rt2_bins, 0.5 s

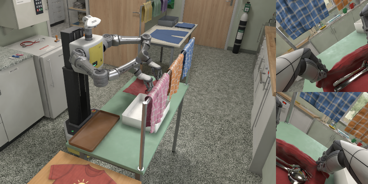R 660 -81 890, 21 6 -98, 98 -1 21, 0, tips 17 42 136, 28 54 136, 6 56 135, -11 51 132. L 657 122 891, 21 -6 -98, -98 -1 -21, 0, tips 18 -45 135, 27 -54 136, 6 -55 135, -11 -52 132. Base. Camera 1199 -1655 1847, -32 80 -51, 92 40 4

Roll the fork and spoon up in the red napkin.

0 104 128 123 128 97 127 255 128 128 128 128 128 128 128 128 128 128 128 128 103 127 123 128 97 130 255 128 128 128 128 128 128 128 128 128 128 128 128 128 128 128
